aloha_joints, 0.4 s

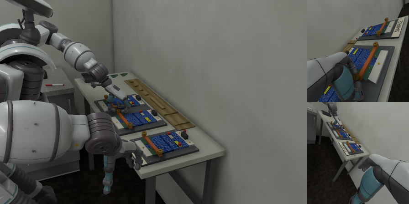R joints 97 132 -86 134 120 -46 -47, 296 -532 195, 0 0 -100, 83 56 0, 119, tips 21 -14 152, 30 130 154, 6 130 155. L joints 111 71 -115 131 43 -40 46, 546 218 21, -1 0 -100, -83 56 1, 14, tips 24 -34 134, 26 -83 135, 9 -54 92. Torso joints 463. Base. Camera 41 -1286 824, 39 82 -42, 91 -42 2
[1.942, 1.236, -2.003, 2.279, 0.753, -0.702, 0.801, 0.12, 0.024, -0.034, 0.134, 0.026, -0.083, 0.135, 0.009, -0.054, 0.092, 1.687, 2.312, -1.494, 2.331, 2.097, -0.801, -0.825, 1.00, 0.021, -0.014, 0.152, 0.030, 0.130, 0.154, 0.006, 0.130, 0.155, 0.463, 0.000, 0.000, 0.000]

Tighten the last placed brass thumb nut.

[1.784, 1.132, -1.867, 2.376, 0.470, -1.257, 1.592, 0.12, 0.024, -0.033, 0.134, 0.026, -0.083, 0.135, 0.009, -0.054, 0.092, 1.686, 2.310, -1.496, 2.330, 2.095, -0.800, -0.825, 1.00, 0.021, -0.014, 0.152, 0.030, 0.130, 0.154, 0.006, 0.130, 0.155, 0.463, 0.000, 0.000, 0.000]
